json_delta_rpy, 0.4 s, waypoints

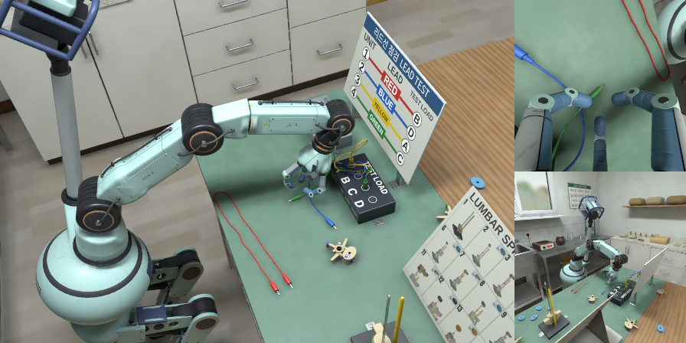R 516 -112 47, -47 0 -88, -43 87 23, 34, tips 0 -22 133, 23 13 133, -23 13 133. Base. Camera 178 -1123 1322, 15 65 -74, 94 -32 -10

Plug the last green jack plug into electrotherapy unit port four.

{"arm": {"position": {"x": -12.0, "y": 0.7, "z": -40.5}, "rotation": {"roll": 0.0, "pitch": 3.0, "yaw": 2.3}, "grip": 0.19, "thumb": {"thumb_x": 0.0, "thumb_y": 0.5, "thumb_z": -0.5}, "index": {"index_x": -5.8, "index_y": -3.6, "index_z": -1.1}, "middle": {"middle_x": 6.6, "middle_y": -3.6, "middle_z": -1.1}}, "base": {"forward": 0.1, "left": 0.0, "turn_left": 0.0}}
